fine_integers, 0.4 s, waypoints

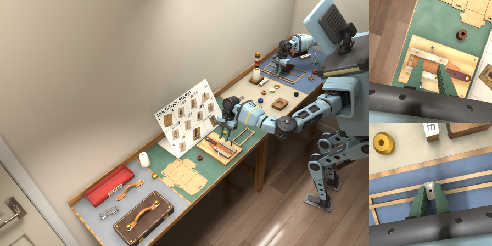R 543 -225 827, 6 31 -95, 98 -20 0, 17. L 524 608 931, 3 38 -92, 100 -9 -1, 27. Base. Camera -93 1666 2213, 47 -56 -68, -82 -56 -11
54343,-22535,82675,-22521,-18453,-3617,1653,52399,60809,93054,-21053,-19132,-4102,2717,0,0,0

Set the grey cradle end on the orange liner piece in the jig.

54341,-22534,84074,-22523,-18449,-3613,1118,52400,60804,93048,-21054,-19130,-4101,2717,-2,18,0
